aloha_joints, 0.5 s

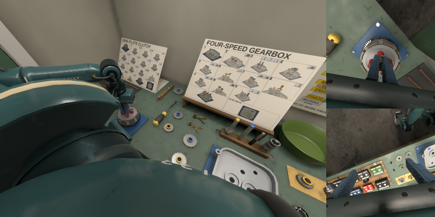R joints 119 -11 64 118 49 101 62, 190 -453 352, 0 0 -100, 0 100 0, 110. L joints 88 117 -94 137 -94 85 -118, 215 432 99, 0 1 -100, -66 75 1, 9. Torso joints 403. Base. Head 44 46. Camera 87 56 486, 50 48 -72, 69 -72 0
[1.529, 2.035, -1.648, 2.388, -1.648, 1.483, -2.067, 0.08, 2.082, -0.193, 1.117, 2.061, 0.857, 1.757, 1.084, 1.00, 0.403, 0.000, 0.000, 0.000, 0.767, 0.806]

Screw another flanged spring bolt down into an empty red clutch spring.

[1.503, 2.029, -1.632, 2.382, -1.638, 1.471, -2.878, 0.00, 2.081, -0.192, 1.118, 2.061, 0.859, 1.756, 1.084, 1.00, 0.403, 0.000, 0.000, 0.000, 0.767, 0.806]
